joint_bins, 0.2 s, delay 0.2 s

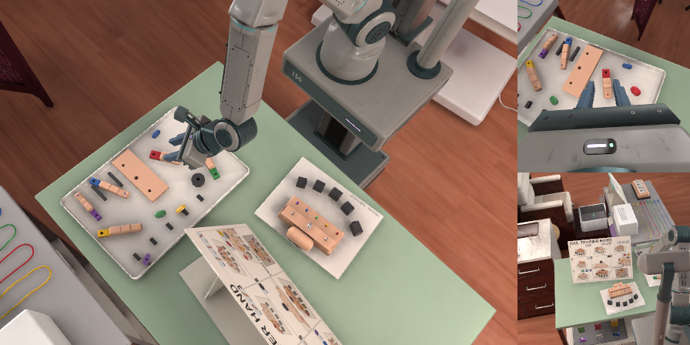R joints 17 37 22 123 82 -48 145, 559 -115 928, 36 -57 -73, -85 -53 -1, 34. Torso joints 561. Base. Camera 797 329 1904, -33 -24 -91, -71 70 7

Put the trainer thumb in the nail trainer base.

128 140 123 123 116 128 135 78 128 128 128 128
